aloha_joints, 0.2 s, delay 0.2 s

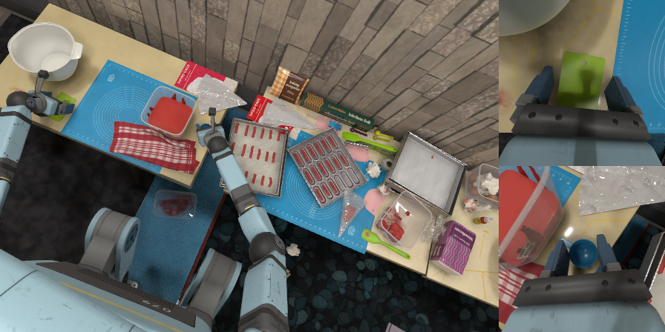R joints 39 1 -63 50 -150 26 9, 694 72 37, 56 49 -67, 66 -75 -1, 47. L joints 5 27 14 71 41 -55 149, 559 616 20, 53 -4 -85, -8 -100 0, 86. Torso joints 6. Camera 244 -109 1164, 31 -3 -95, 36 -92 15
[0.085, 0.467, 0.236, 1.232, 0.714, -0.957, 2.596, 0.92, 0.681, 0.014, -1.103, 0.881, -2.616, 0.448, 0.149, 0.50, 0.006]

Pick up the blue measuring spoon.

[0.078, 0.470, 0.241, 1.260, 0.707, -0.976, 2.612, 0.92, 0.680, 0.032, -1.093, 0.932, -2.631, 0.484, 0.165, 0.46, 0.006]
